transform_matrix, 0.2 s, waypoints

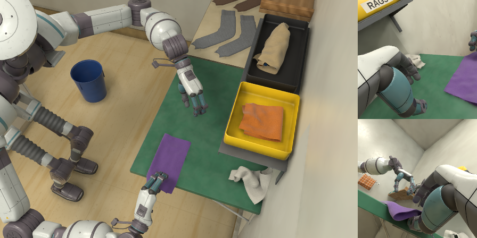R 736 -132 828, 18 93 -31, 6 30 95, 34, tips 22 27 154, 30 81 155, 6 82 154. L 769 161 939, 16 -22 -96, -79 56 -26, 50, tips 21 -23 153, 30 -93 155, 6 -93 155. Base. Camera 962 -535 1918, -19 53 -83, 95 32 -1
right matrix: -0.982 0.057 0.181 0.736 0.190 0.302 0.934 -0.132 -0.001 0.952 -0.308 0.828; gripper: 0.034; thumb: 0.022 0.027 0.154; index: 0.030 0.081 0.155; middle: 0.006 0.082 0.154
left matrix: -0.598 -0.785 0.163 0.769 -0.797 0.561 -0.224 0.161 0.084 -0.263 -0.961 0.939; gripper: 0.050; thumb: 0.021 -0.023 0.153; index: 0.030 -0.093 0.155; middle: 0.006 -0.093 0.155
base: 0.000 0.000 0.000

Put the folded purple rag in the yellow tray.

right matrix: -0.982 0.057 0.182 0.736 0.190 0.300 0.935 -0.131 -0.001 0.952 -0.306 0.829; gripper: 0.023; thumb: 0.022 0.034 0.154; index: 0.030 0.076 0.155; middle: 0.006 0.077 0.154
left matrix: -0.598 -0.785 0.163 0.769 -0.797 0.560 -0.224 0.161 0.085 -0.263 -0.961 0.939
